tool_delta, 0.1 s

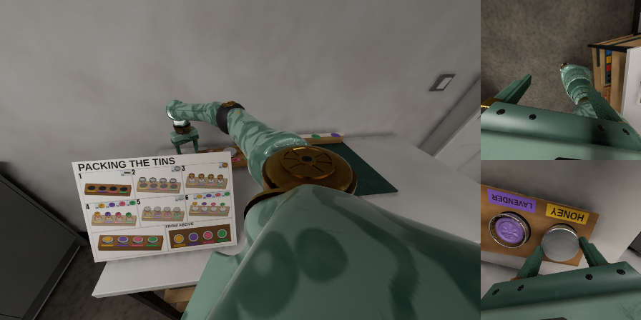R -247 458 615, -1 100 0, -77 -1 -63, 70. L -392 207 -272, 0 100 0, 34 0 94, 110. Base. Head -70 39. Camera 536, 0 63 78, 100 0 0

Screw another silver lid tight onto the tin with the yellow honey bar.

R502500509500500500490 L500500500 B500500500 E501500
